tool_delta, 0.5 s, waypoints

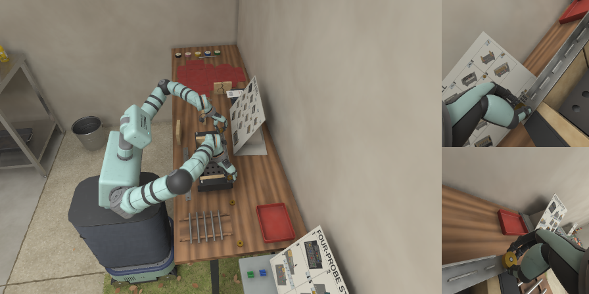R 41 1034 804, 1 100 -1, 72 -1 -70, 12, tips 4 26 102, 23 51 105, 5 51 104. L -4 1035 1146, 0 100 1, -100 0 -1, 8, tips 30 -31 101, 18 -56 105, 3 -47 103. Base. Camera 2026, 0 72 70, 100 0 0

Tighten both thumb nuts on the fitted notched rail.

R502499498500500500506t500497500i500503500m501504501 L504500498499501502505t500503500i499497500m499497500 B500500500
